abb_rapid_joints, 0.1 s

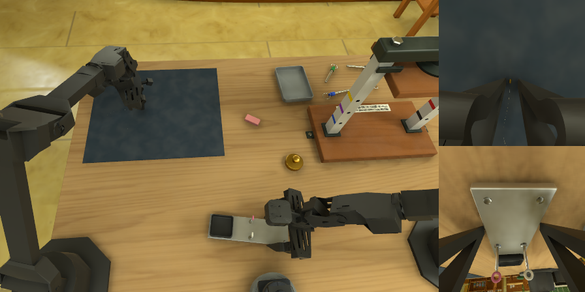R joints 77 16 118 26 15 -32, 145 -15 777, 1 54 -84, -100 8 4, 66. L joints 15 38 74 4 68 115, 547 323 774, -2 -7 -100, -98 -20 3, 14. Camera 19 139 1472, 47 -6 -88, -7 -100 3
T_ROB_R: MoveAbsJ [76.5,16.3,118.4,26.5,14.9,-32.3], vmax, fine, tool0;
T_ROB_R: g_MoveTo 65.9;
T_ROB_L: MoveAbsJ [15.2,37.5,74.4,4.3,68.1,115.1], vmax, fine, tool0;
T_ROB_L: g_MoveTo 14.2;

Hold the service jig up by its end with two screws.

T_ROB_R: MoveAbsJ [76.5,16.3,118.4,26.5,14.9,-32.9], vmax, fine, tool0;
T_ROB_R: g_MoveTo 66.0;
T_ROB_L: g_MoveTo 15.0;
